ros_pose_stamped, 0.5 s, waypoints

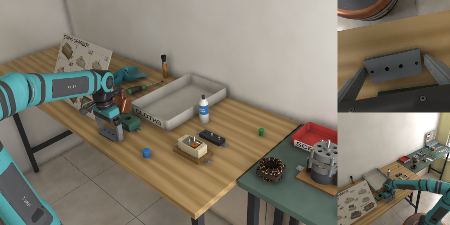R 432 155 14, 0 0 -100, -4 100 0, 110. Camera -139 -850 762, 57 64 -52, 71 -70 -9
pose: {position: {x: 0.4316, y: 0.1545, z: 0.0142}, orientation: {x: 0.019, y: -1.000, z: 0.000, w: 0.001}}
gripper: {position: 0.1100}

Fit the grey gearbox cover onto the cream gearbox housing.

pose: {position: {x: 0.4325, y: 0.1547, z: 0.0143}, orientation: {x: 0.019, y: -1.000, z: 0.000, w: 0.002}}
gripper: {position: 0.0900}
